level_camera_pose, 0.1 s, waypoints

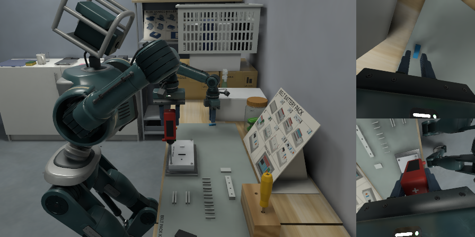R -35 416 976, 0 100 -1, -100 0 1, 42. L 173 599 1435, 0 100 0, 18 0 -98, 24. Base. Camera 643, 0 38 92, 100 1 0
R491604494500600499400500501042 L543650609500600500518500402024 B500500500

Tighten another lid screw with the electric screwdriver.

R491603494500600500400500497032 L544650609500600500518500402024
